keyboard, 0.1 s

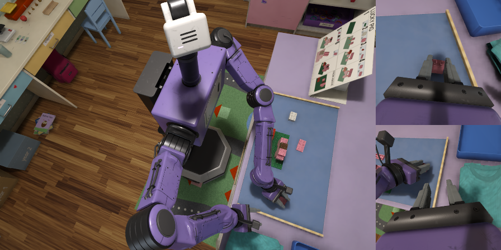R 166 931 -48, 71 71 -1, -2 0 -100, 40. L 316 1043 13, 55 67 -49, -67 0 -75, 30. Base. Camera 1077, -12 92 37, 99 13 0

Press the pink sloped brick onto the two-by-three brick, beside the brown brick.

L> x30
